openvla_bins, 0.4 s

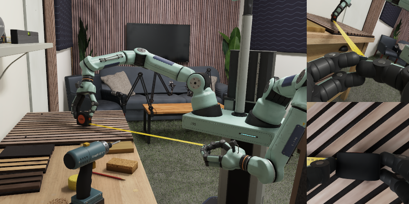R -367 67 1549, -5 97 -23, -86 8 50, 65, tips 0 -44 176, 15 42 178, -15 45 178. L 221 198 1239, -68 -17 71, 68 -49 54, 0, tips 0 9 159, 15 -7 162, -15 0 158. Camera 481, 2 -98 -20

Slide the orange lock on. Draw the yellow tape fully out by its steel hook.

106 131 153 128 128 128 84 128 128 128 128 128 128 128 128 128 152 137 128 128 128 128 0 128 128 128 128 128 128 128 128 128
